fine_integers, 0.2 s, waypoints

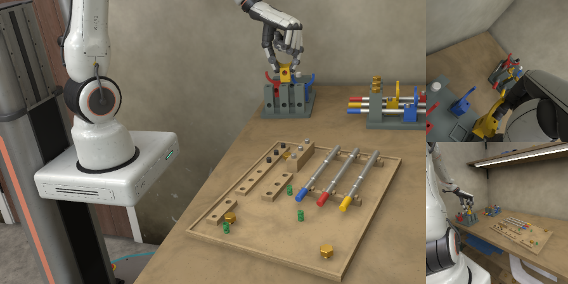R 468 382 143, 3 -19 -98, 100 8 1, 10, tips 22 45 176, 22 88 178, 9 64 89, -14 60 80, -31 59 72. Base. Camera 766 -903 541, -36 83 -42, 93 34 -13
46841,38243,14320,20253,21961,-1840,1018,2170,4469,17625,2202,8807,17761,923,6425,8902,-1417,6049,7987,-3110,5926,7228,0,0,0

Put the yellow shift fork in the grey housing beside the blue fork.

46721,38777,10626,20490,21829,-1777,0,2344,6191,17124,2466,7068,17197,915,6432,8901,-1434,6010,8030,-3029,5878,7273,1,-3,1
